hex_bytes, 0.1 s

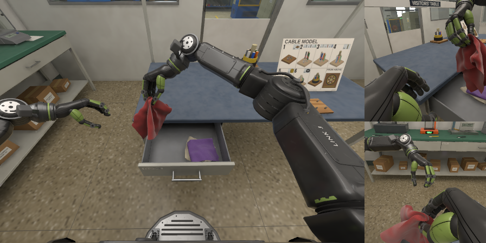R -110 311 374, -18 82 -54, -96 -2 29, 0, tips 15 43 122, 21 58 125, 4 58 125, -13 53 121, -28 55 109. L -315 386 356, 62 78 -3, -41 30 -86, 41, tips 15 -19 124, 21 -75 125, 4 -75 125, -13 -75 122, -28 -77 110. Base. Head 0 48. Camera 1317, 0 74 67, 100 0 0

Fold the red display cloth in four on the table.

8087E07B67DD7FF833FFF8008008008008008008008008008008008008008008008207EA8098288727A2917800800800800800800800800800800800800800800800800800800800800
